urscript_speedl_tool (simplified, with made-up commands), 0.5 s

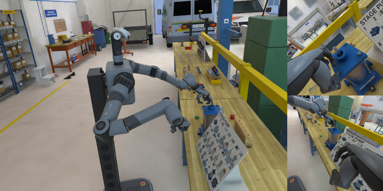R 145 651 1034, -22 91 35, 83 -1 55, 11, tips 17 28 107, 26 65 108, 6 44 75, -13 40 67. L 409 695 1444, 7 100 -2, -97 7 24, 11, tips 17 -27 108, 26 -65 109, 6 -44 74, -13 -40 65. Base. Camera 933, -3 38 92, 100 7 0

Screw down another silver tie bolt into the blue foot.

right: speedl(in_tool([0.000, 0.000, 0.000, 0.00, 0.00, 0.00]), a=5)
right: rq_move(226)
right: set_thumb([0.000, 0.000, 0.000])
right: set_index([0.000, 0.000, 0.000])
right: set_middle([0.000, 0.000, 0.000])
right: set_ring([0.000, 0.000, 0.000])
left: speedl(in_tool([-0.002, 0.004, 0.004, -0.01, -0.10, -1.34]), a=5)
left: rq_move(229)
left: set_thumb([0.000, 0.000, 0.000])
left: set_index([0.000, 0.002, 0.000])
left: set_middle([0.000, 0.000, 0.000])
left: set_ring([0.000, 0.000, 0.000])
set_base([0.000, 0.000, 0.000])
